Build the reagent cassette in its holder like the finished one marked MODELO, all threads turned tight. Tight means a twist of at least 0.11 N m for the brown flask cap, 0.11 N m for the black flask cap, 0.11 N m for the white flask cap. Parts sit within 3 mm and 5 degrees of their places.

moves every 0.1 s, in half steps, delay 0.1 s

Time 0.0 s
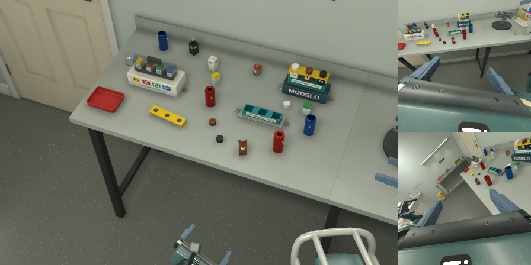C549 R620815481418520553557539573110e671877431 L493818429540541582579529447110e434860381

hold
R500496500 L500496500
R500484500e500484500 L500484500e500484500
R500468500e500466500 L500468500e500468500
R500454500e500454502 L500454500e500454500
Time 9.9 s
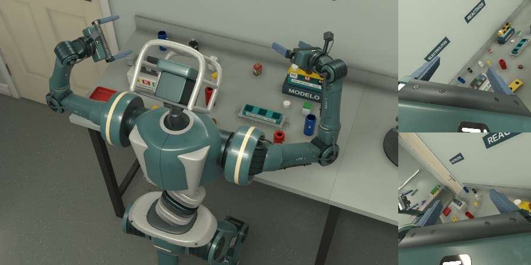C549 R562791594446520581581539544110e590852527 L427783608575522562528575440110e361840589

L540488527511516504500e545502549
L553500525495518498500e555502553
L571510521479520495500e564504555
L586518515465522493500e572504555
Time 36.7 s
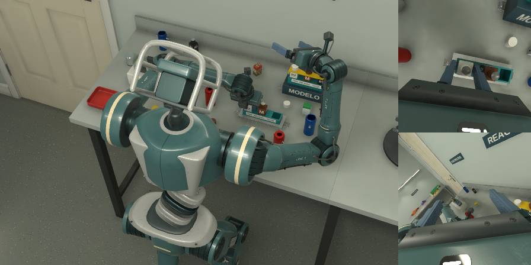C549 R562791594445520581581539544110e590853527 L534877604516592536591500459040e456829613

L499450503500500500506
L489428514
L477422534498504501500
L460436563498508501500
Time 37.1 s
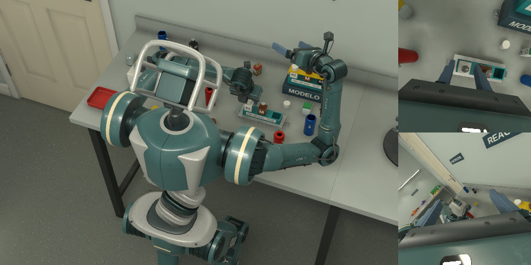C549 R562791594445520581581539544110e590853527 L534867605516592536591500459046e455824613

L446458588500510500500
L437478601500510500500
L436490604500510500500
L434498605498512501500
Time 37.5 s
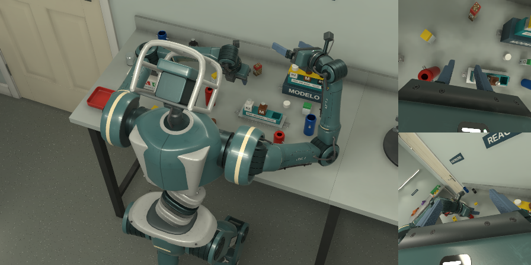C549 R562791594445520581581539544110e590853527 L523857622519592535588499453046e440820619

L436502604500512500500
L434502605500510500500
L435502602501510502500
L434502605501512502500
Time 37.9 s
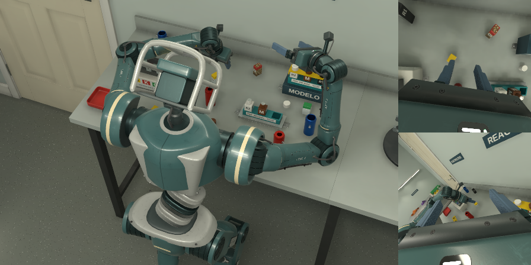C549 R562791594445520581581539544110e590853527 L508857645521592532584499446046e423821622

L436502604500512500500
L436502604502512499500
L436502604502512499500
L437504601502510499500
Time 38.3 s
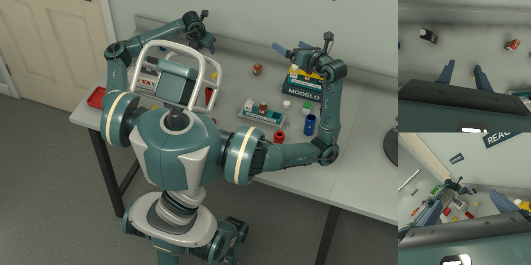C549 R562791594446520581581539544110e590853527 L494858668524592530579500439046e413822621

L441508597502510499500
L446518585503510501500
L460528567501508502500
L478530540
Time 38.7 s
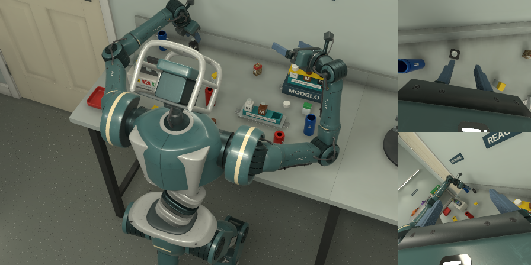C549 R562791594446520581581539544110e590853527 L480860688526592529574500433046e413822621

L493526513
L498516501
L500506500
hold
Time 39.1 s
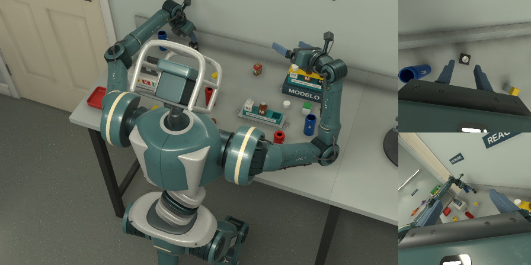C549 R562791594446520581581539544110e590853527 L477866693526592528573500431046e414824621

hold
hold
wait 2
L504518504502502499500
L509538509
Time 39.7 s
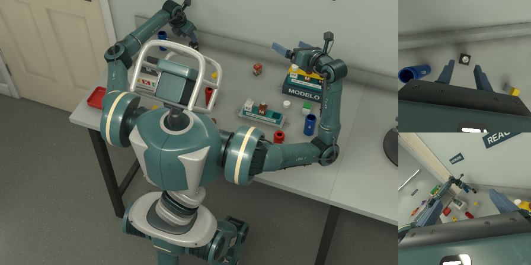C549 R562791594446520581581539544110e590853527 L477866693527592529573500431046e414824621

L511550513500502500500
L513550512500502500500
L512544510
L509532509502502499500
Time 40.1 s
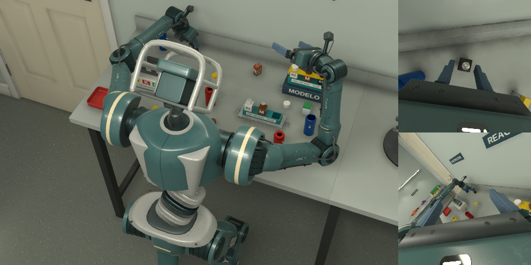C549 R562791594446520581581539544110e590853527 L480876696527592528572500430046e418828621

L504518504
hold
hold
L500498500500500500479
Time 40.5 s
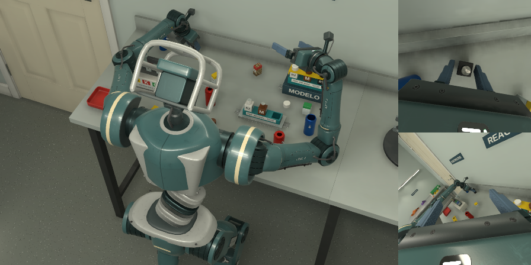C549 R562791594446520581581539544110e590853527 L481880696528592529571500430046e420830621

hold
hold
L500500500
hold
